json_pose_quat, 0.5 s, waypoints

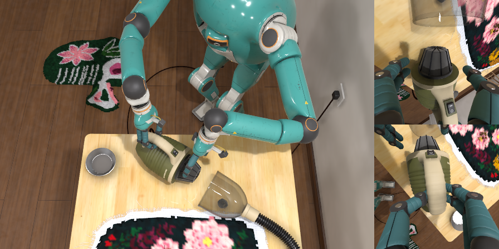R 608 173 178, 9 37 -92, 97 18 17, 16, tips 0 -17 144, 12 18 146, -12 16 145. L 554 310 128, 34 -2 -94, 92 23 33, 106, tips 0 62 145, 12 -61 146, -12 -61 146. Camera 878 610 1354, -30 -31 -90, -72 70 0
{"right": {"position": [0.608, 0.173, 0.178], "rotation": [0.083, -0.616, -0.764, -0.176], "gripper": 0.016, "thumb": [0.000, -0.017, 0.144], "index": [0.012, 0.018, 0.146], "middle": [-0.012, 0.016, 0.145]}, "left": {"position": [0.554, 0.310, 0.128], "rotation": [0.139, 0.614, 0.770, 0.100], "gripper": 0.106, "thumb": [0.000, 0.062, 0.145], "index": [0.012, -0.061, 0.146], "middle": [-0.012, -0.061, 0.146]}}

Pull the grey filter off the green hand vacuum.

{"right": {"position": [0.608, 0.173, 0.182], "rotation": [0.084, -0.616, -0.765, -0.172], "gripper": 0.002, "thumb": [0.000, 0.008, 0.133], "index": [0.012, -0.004, 0.137], "middle": [-0.012, -0.002, 0.138]}, "left": {"position": [0.567, 0.305, 0.085], "gripper": 0.090, "thumb": [0.000, 0.057, 0.145], "index": [0.012, -0.052, 0.146], "middle": [-0.012, -0.052, 0.146]}}
